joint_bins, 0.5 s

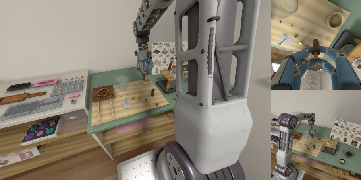R joints 5 24 97 -7 72 66, 795 -69 985, -24 -9 -97, 37 -93 0, 14, tips 19 -14 146, 18 15 146, -18 5 142, -18 -5 142. Torso joints 336. Head -18 43. Camera 315 164 1313, 70 -23 -68, -31 -95 0

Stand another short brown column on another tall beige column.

172 114 124 129 145 127 0 128 128 128 128 128 128 128 128 128 128 128 128 128 128 128
